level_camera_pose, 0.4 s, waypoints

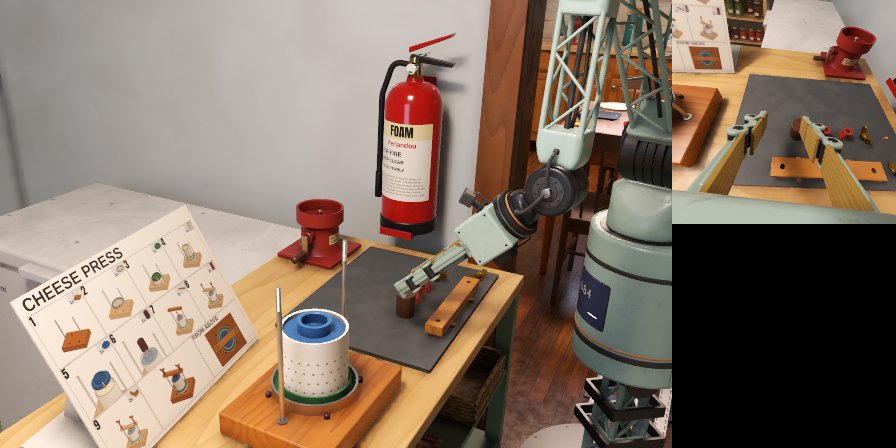R 161 591 1171, -61 69 38, 54 2 84, 62. Base. Camera 1582, 0 38 93, 100 -1 0
R540648543439569538554502584062 B500500500

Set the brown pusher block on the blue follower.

R543651552444570544561500579062
